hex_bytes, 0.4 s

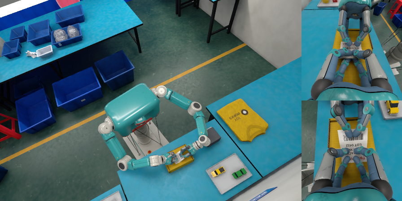R 19 1435 366, 67 70 25, -22 51 -83, 16, tips 0 -16 123, 16 0 123, 0 13 122, -14 0 123. L 70 1422 382, -81 47 -35, -58 -63 52, 2, tips 0 8 122, 9 0 120, 0 -8 122, -7 0 122. Base. Camera 1522, -10 84 53, 99 12 0

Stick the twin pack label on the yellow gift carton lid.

7F9807809800800800C658008008008008008008008198087F380080786386580E800800800C798008AC8108CF80082380073E814725800814800800800
